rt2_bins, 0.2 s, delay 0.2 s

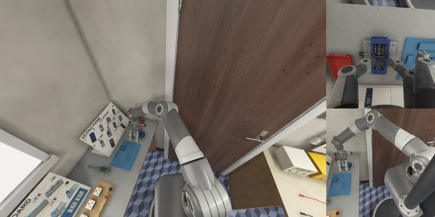R 623 373 67, 0 0 -100, -95 30 0, 27, tips 0 -26 176, 30 106 172, 0 24 179, -30 105 172. Base. Camera 21 153 1000, 70 -3 -71, -5 -100 0

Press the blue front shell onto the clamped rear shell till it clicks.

0 128 128 125 128 128 128 235 128 128 128 128 128 128 128 128 128 128 128 128 128 128 128
